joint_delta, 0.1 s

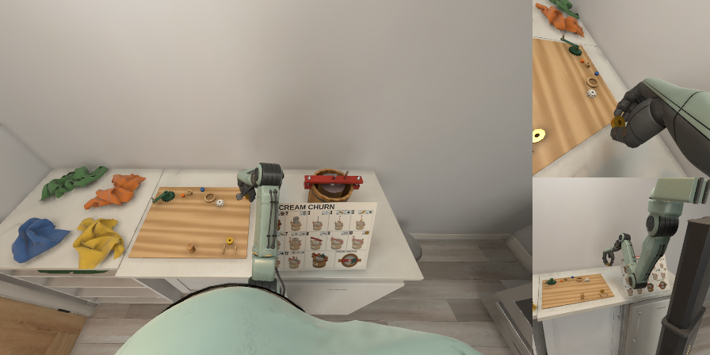R joints 29 17 113 20 -98 -25, 587 -183 194, 0 1 -100, 100 8 1, 22, tips 20 33 149, 31 74 149, 8 75 150, -14 52 68. Torso joints 804. Base. Head -25 49. Camera 101 -34 872, 60 -28 -75, -43 -90 0

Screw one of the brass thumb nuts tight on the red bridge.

R558541468529474461485t501518495i499492498m500491496r500499500 B500500500 E500500
